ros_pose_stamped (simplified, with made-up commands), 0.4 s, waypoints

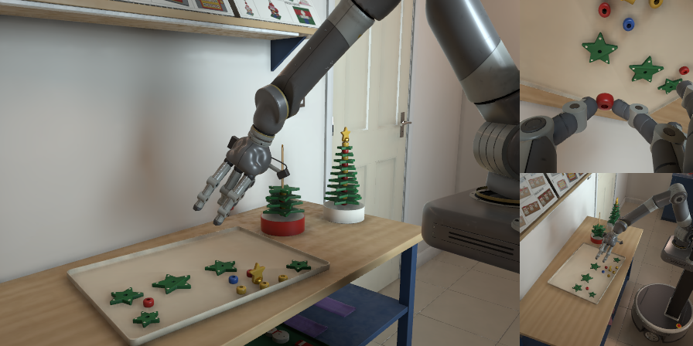R 572 342 201, 42 21 -88, -46 89 0, 17, tips 0 -24 176, 30 95 176, 0 17 178, -30 95 176. Base. Camera -318 916 482, 78 -59 -20, -60 -80 -1
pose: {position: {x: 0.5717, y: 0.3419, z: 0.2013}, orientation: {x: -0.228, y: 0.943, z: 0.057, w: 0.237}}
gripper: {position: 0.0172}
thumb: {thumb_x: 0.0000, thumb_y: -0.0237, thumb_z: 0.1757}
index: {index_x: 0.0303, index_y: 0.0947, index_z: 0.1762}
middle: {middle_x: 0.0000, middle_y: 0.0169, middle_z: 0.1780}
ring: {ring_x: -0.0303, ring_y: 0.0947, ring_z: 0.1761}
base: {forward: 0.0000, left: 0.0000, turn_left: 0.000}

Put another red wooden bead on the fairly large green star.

pose: {position: {x: 0.6179, y: 0.2636, z: 0.2465}, orientation: {x: -0.179, y: 0.954, z: 0.041, w: 0.238}}
gripper: {position: 0.0027}
thumb: {thumb_x: 0.0000, thumb_y: -0.0207, thumb_z: 0.1747}
index: {index_x: 0.0303, index_y: 0.1007, index_z: 0.1731}
middle: {middle_x: 0.0000, middle_y: 0.0109, middle_z: 0.1760}
ring: {ring_x: -0.0303, ring_y: 0.1008, ring_z: 0.1740}
base: {forward: 0.0001, left: 0.0000, turn_left: 0.000}
